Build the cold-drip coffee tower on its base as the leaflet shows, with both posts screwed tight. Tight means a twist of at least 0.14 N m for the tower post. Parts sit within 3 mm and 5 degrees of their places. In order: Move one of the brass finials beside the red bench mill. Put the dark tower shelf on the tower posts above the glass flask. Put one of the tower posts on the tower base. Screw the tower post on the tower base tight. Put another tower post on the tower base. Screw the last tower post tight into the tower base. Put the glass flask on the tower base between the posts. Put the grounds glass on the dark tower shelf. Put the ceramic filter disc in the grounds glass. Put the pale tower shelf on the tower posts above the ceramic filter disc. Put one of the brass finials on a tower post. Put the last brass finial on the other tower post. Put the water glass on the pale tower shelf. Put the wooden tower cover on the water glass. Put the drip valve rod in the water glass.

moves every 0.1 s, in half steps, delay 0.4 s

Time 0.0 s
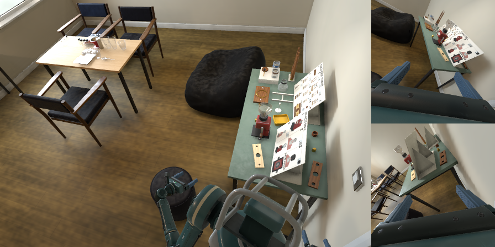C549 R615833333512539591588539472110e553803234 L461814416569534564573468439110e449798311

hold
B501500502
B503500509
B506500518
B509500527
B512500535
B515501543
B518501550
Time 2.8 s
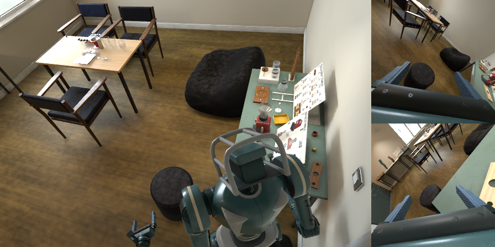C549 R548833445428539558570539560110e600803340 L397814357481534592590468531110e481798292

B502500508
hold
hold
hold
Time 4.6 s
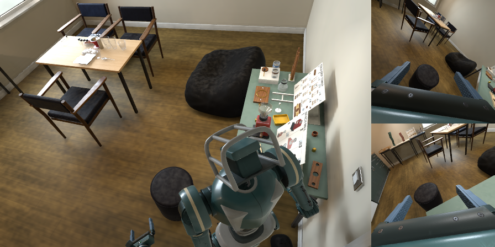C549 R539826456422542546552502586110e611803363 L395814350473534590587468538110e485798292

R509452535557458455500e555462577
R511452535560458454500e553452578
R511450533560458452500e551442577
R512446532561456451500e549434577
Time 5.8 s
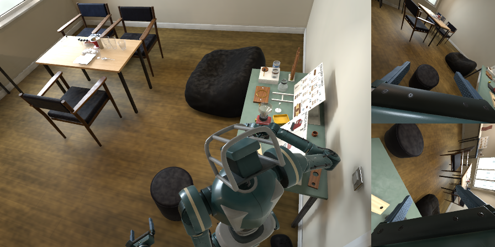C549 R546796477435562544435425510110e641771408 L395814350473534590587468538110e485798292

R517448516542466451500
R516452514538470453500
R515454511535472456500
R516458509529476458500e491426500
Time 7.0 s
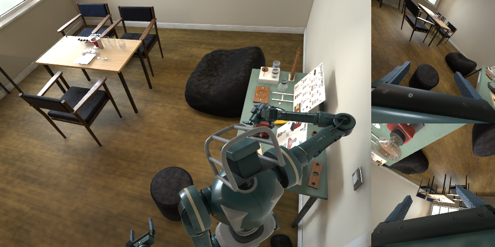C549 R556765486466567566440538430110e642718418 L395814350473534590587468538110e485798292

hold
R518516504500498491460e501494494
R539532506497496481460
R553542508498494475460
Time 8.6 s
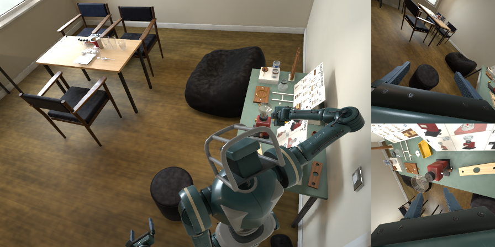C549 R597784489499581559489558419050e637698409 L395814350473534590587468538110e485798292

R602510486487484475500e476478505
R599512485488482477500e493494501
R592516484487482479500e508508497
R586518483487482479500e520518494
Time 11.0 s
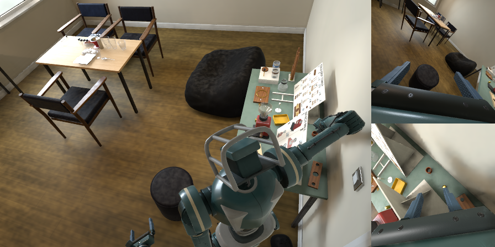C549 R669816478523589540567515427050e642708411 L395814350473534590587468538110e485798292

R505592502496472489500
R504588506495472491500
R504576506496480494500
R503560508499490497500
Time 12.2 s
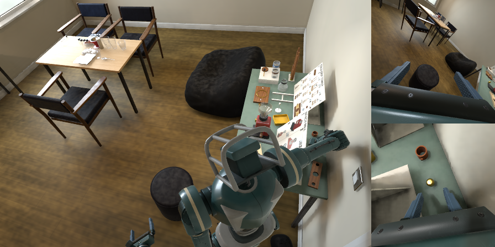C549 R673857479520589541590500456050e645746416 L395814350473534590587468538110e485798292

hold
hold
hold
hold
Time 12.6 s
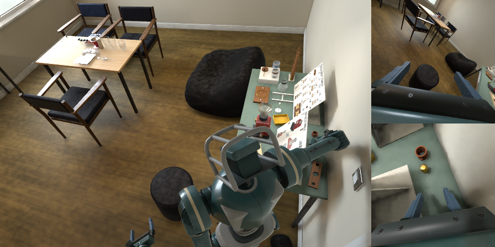C549 R673857479520589541590500456050e645746416 L395814350473534590587468538110e485798292

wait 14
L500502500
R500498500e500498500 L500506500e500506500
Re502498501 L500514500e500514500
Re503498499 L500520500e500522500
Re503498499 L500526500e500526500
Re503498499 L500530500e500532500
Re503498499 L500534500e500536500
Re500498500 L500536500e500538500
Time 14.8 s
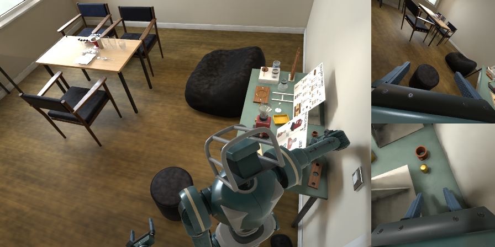C549 R673857479520589541590500456050e645746416 L395815350473534590587468538110e485799292

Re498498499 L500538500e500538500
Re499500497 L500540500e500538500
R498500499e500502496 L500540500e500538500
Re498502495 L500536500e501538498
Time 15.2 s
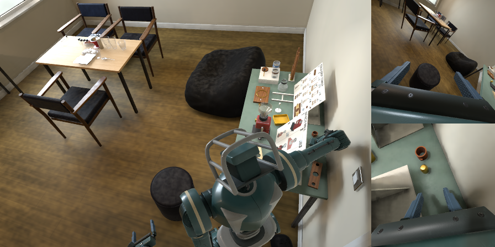C549 R673857479520589541590500456050e646746416 L395822350473534590587468538110e485806292

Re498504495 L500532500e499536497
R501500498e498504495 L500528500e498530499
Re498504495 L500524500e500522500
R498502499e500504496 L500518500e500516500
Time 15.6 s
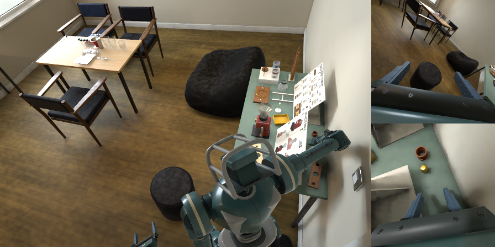C549 R673857479520589541590500456050e645746416 L395832350473534590587468538110e485817292

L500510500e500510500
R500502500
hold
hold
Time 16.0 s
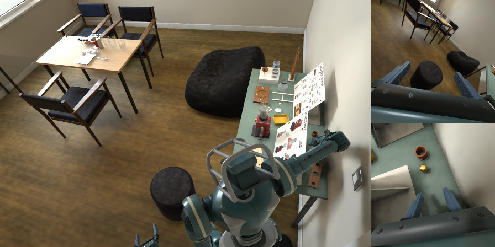C549 R673857479520589541590500456050e645747414 L395838350473534590587468538110e485822292

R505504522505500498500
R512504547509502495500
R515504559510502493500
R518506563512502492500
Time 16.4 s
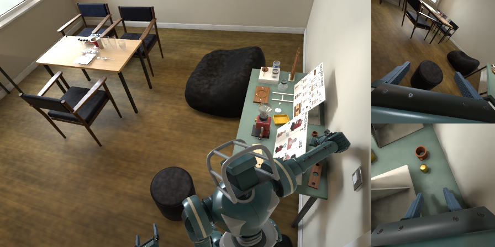C549 R673857479520589541590500456050e645747414 L395838350473534590587468538110e485823292

R518508563512502492500
R517516556511502494500
R513530541
R511544525
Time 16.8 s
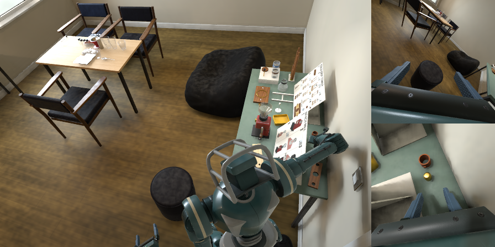C549 R675858489523586546589500455050e645756416 L395839350473534590587468538110e485823292

R508542517
R504534511
R502518505
hold
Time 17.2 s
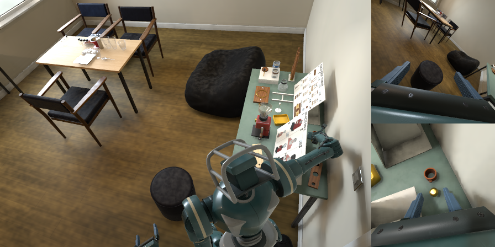C549 R678863500527582551589500454050e644771418 L395839350473534590587468538110e485823292

hold
R500500500500498500460
R500500500500498500460
R502500501500500500460
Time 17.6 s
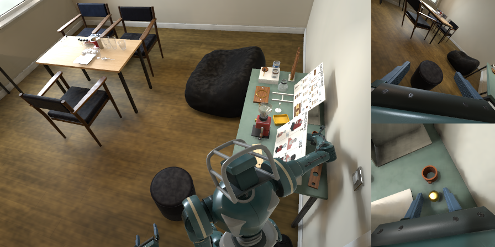C549 R679869501527582551589500454050e643777418 L395839350473534590587468538110e485823292

R500500500500500500460
hold
hold
hold
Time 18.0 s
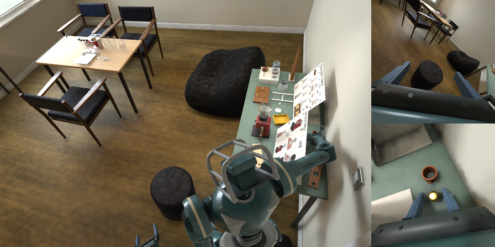C549 R679869501526582551589500455041e643777418 L395839350473534590587468538110e485823292

hold
R500488500
R500474500
R500468500
R498476499
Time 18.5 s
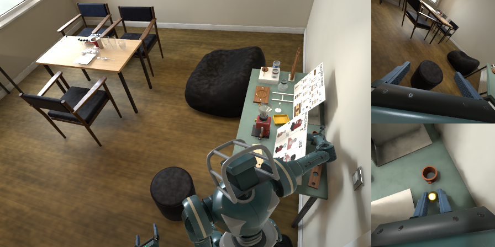C549 R679869501526582552589500455024e643777418 L395839350473534590587468538110e485823292

R500486500
hold
hold
hold
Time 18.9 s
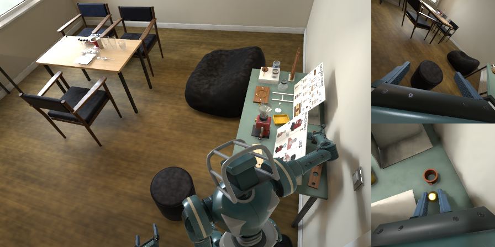C549 R679864501526582551589500455024e644771418 L395839350473534590587468538110e485823292

R503474503
R508448508499502502500
R513426515498504504500
R514414522500508504500
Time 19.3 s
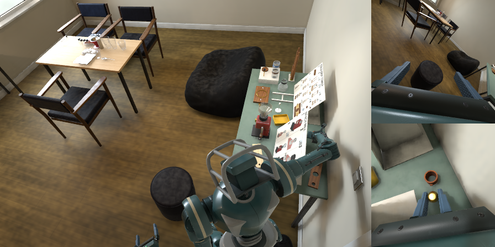C549 R679863501526582551589500455024e644771418 L395839350473534590587468538110e485823292

R516404527499512506500
R514404528499514508500
R511408529498514510500
R506414527498514510500
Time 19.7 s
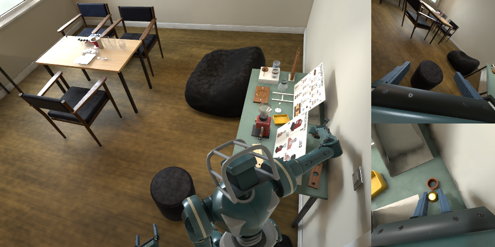C549 R681851504526582550588501453024e645765417 L395839350473534590587468538110e485823292

R498422525499514508500
R492426523499514508500
R487432520499514508500
R483436519499514508500
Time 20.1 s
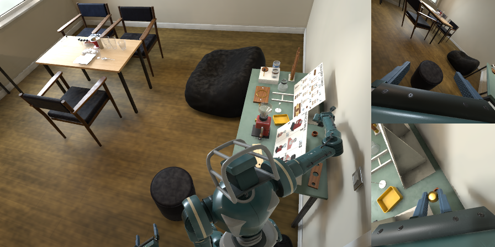C549 R684827511526585546582506443024e645761418 L395839350473534590587468538110e485823292

R475440517499512506500
R469442517498512505500
R460444515498512505500
R452448514498510505500
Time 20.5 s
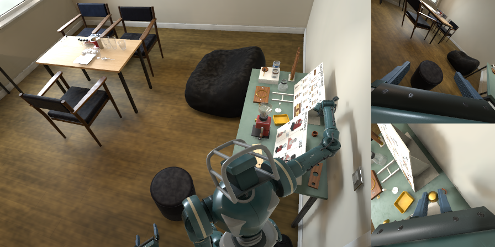C549 R682814516525587543576510435024e644765420 L395839350473534590587468538110e485823292

R447452511498508504500
R440454513500506504500
R432460509500502504500
R427464507
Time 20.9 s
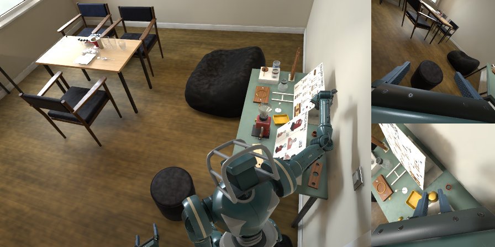C549 R674801519524589539569512428024e639770427 L395839350473534590587468538110e485823292

R422468507499498502500
R416472507499496502500
R410474506500492500500
R404478504502488496500
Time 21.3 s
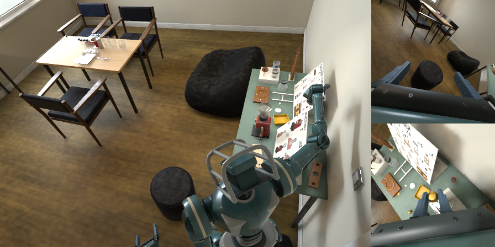C549 R658790522523590538566514426024e635770432 L395839350473534590587468538110e485823292

R401484502502484495500
R398488503502482495500
R398494503501480494500
R399498501501480492500
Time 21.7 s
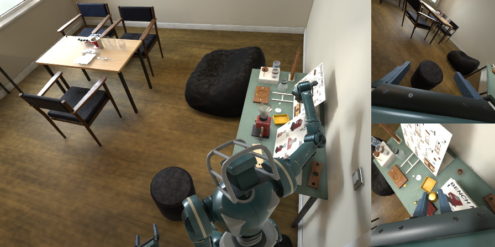C549 R638784523522589540570514430024e632771435 L395839350473534590587468538110e485823292

R402504500503480493500
R404510499503482493500
R407516498501484492500
R409520499501486492500
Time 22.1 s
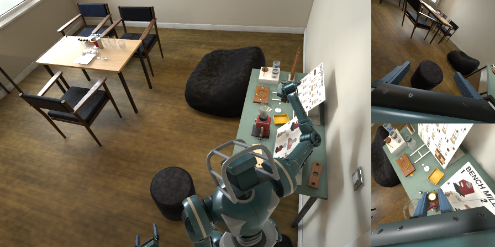C549 R618782523521588544579511440024e629773438 L395839350473534590587468538110e485823292

R413524499503490493500
R418530497502492495500
R425536497500496496500
R429540497500498496500
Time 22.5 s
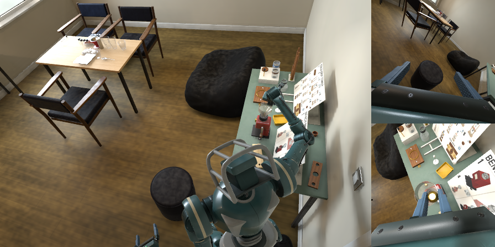C549 R594786522520585548588507452024e621778444 L395839350473534590587468538110e485823292

R435544498502500496500
R443548496501504498500
R447552496500506500500
R453556497500506500500
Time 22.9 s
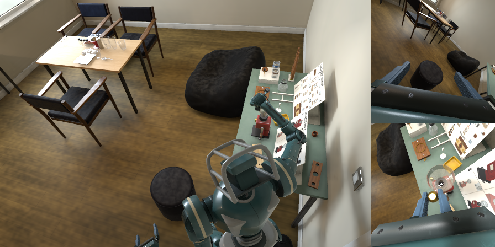C549 R579792521522584550589504455024e615781447 L395839350473534590587468538110e485823292

R460562497501506498500
R464566497501506498500
R471570496501508498500
R476574496501508498500
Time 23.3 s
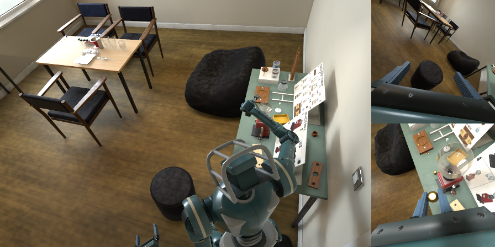C549 R566804520524583550588503453024e607787450 L395839350473534590587468538110e485823292

R482578496501508498500
R486582496499508497500
R493588497499508497500
R498592499501506498500
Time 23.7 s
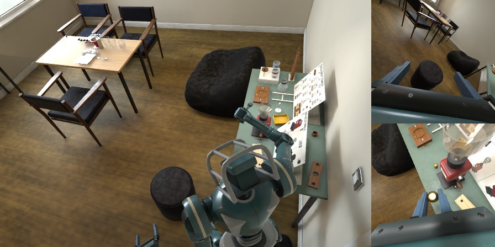C549 R559819519528583548585502448024e602793450 L395839350473534590587468538110e485823292

R503594499500506500500
R507590499500506500500
R508574497
R507558499500502500500
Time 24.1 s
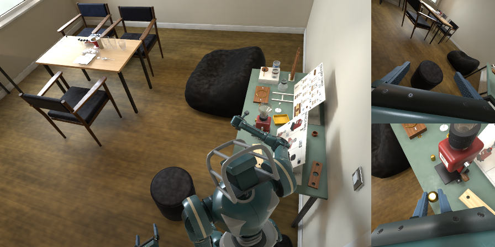C549 R556838518533582546582500442024e597800448 L395839350473534590587468538110e485823292

R504548500500502500500
R503540499
R503524499
hold
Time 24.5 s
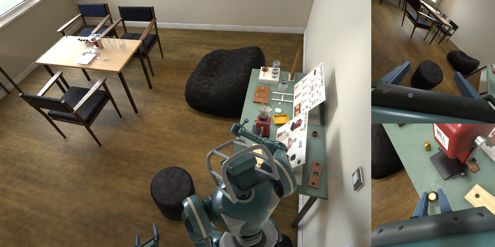C549 R558858518535582545579499439024e595807444 L395839350473534590587468538110e485823292

hold
hold
hold
hold
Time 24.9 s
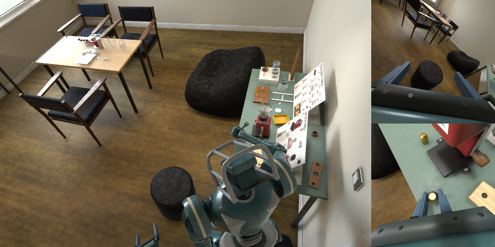C549 R558864518535582545579499439024e594809443 L395839350473534590587468538110e485823292

hold
R500510500
R500522500
R498528499
R500524500
R500514500
hold
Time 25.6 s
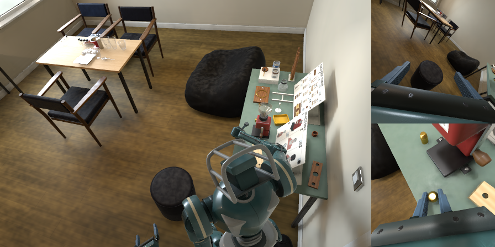C549 R558865518535582545579499439024e594809443 L395839350473534590587468538110e485823292

hold
R501504498500502500516
hold
R500502500
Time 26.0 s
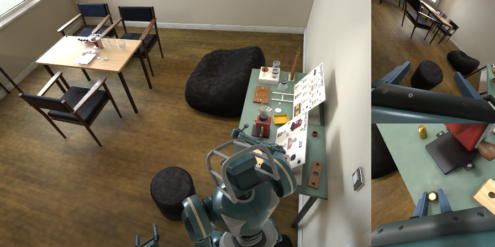C549 R558869518535582545579500439024e592810442 L395839350473534590587468538110e485823292

hold
hold
hold
R495480496
R493454495
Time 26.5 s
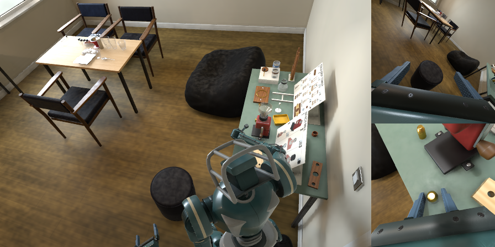C549 R558869518536582545579500438039e592810442 L395839350473534590587468538110e485823292

R496434509
R498428523
R501426533500498500500
R505426537500496500500
